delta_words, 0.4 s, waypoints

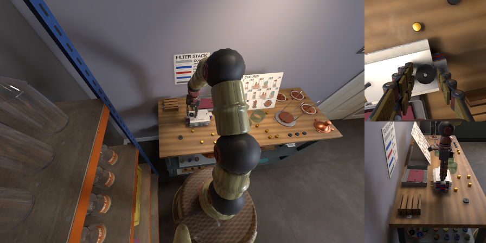R 74 808 610, 0 100 -1, -100 0 7, 43. Base. Camera 927, 0 83 55, 100 0 0

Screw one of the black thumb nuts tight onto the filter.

R right 0 tipaway 0 close 21
